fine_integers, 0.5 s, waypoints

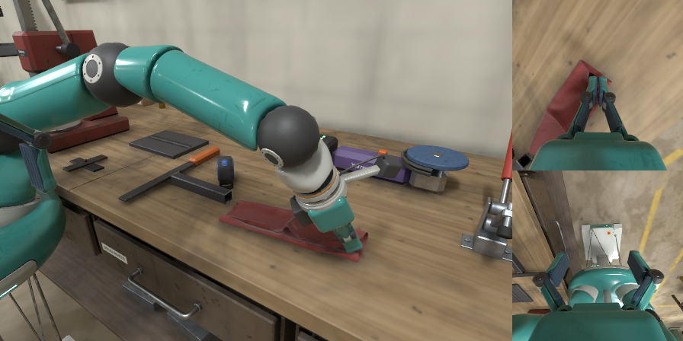R 495 42 204, 0 0 -100, 0 -100 0, 96. L 712 407 31, 27 48 -84, 60 -76 -25, 2. Camera 809 -7 346, -50 75 -43, 83 56 -1
49512,4187,20429,-31414,-2,26,9598,71206,40679,3102,-25672,-7866,-5738,175

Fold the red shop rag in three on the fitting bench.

49472,4191,20450,-31413,-1,11,9600,72033,40074,3123,-25674,-7875,-5737,1490
